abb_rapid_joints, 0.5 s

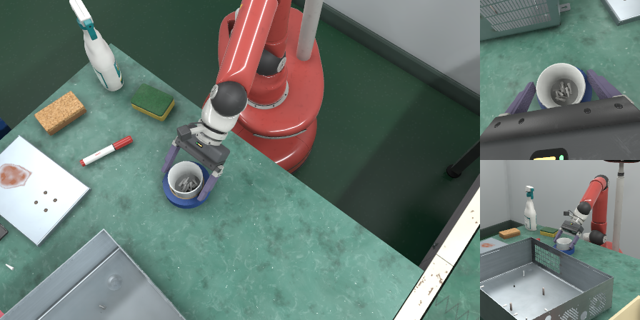R joints 40 -4 16 111 -30 30 -138, 506 -254 48, 53 -53 -66, -70 -71 0, 100. Torso joints 195. Camera 911 -165 1047, -41 4 -91, 10 99 0
MoveAbsJ [40.1,-4.1,16.3,111.0,-30.1,30.0,-138.4], vmax, fine, tool0;
g_MoveTo 100.2;
Set_torso [194.6];

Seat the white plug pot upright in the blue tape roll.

MoveAbsJ [39.0,-7.3,15.5,110.6,-26.6,33.1,-141.6], vmax, fine, tool0;
g_MoveTo 110.0;
